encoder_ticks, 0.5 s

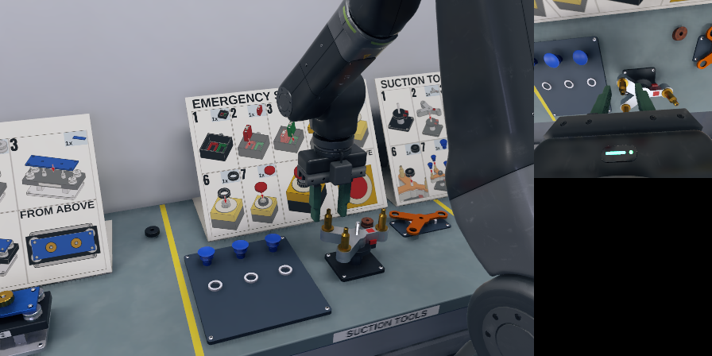R joints 12 35 99 0 46 11, 468 -157 110, 0 0 -100, -40 -92 0, 43. Torso joints 509. Base. Camera 8 401 548, 67 -59 -46, -67 -75 -1
2190,2448,3172,2048,2572,2173,43,509,0,0,2048

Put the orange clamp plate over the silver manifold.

2274,2439,3127,2049,2624,1935,43,509,0,0,2048
